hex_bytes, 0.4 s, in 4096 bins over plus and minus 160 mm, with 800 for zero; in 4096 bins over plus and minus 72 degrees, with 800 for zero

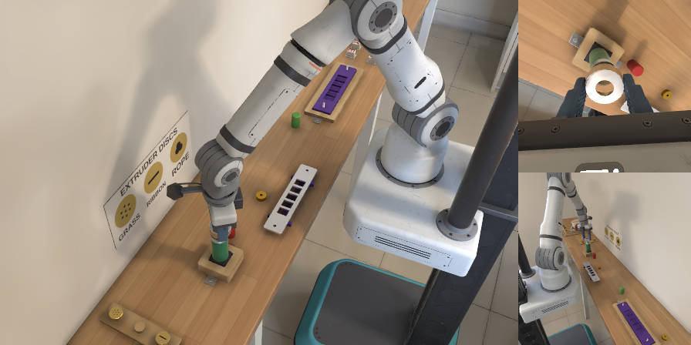R -68 951 740, -3 99 13, -23 -13 97, 46. Base. Camera 1102, 1 73 69, 100 -2 0

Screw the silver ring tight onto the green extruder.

8107EE8237FF7FE7E9AFB800800800
